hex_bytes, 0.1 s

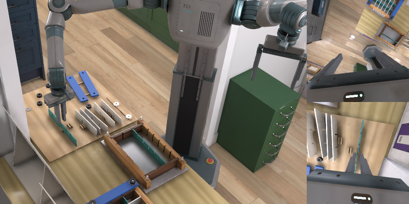R -342 1376 1455, 0 100 1, -78 0 -63, 16. L 486 866 1170, 0 100 0, -96 0 28, 128. Base. Camera 2320, 5 65 76, 100 -7 0

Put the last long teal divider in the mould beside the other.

80280182E800800800DF0800800800800800800000800800800
